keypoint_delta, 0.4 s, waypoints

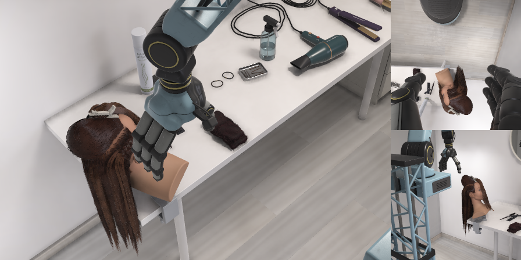R -79 799 710, -5 100 5, -76 0 -65, 139, tips 0 -83 177, 30 80 178, 0 80 178, -30 80 178. Camera 2094, -4 73 68, 100 6 0

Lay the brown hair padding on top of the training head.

R525559578496500510489499504t500500499i500501500m500501500r500501500
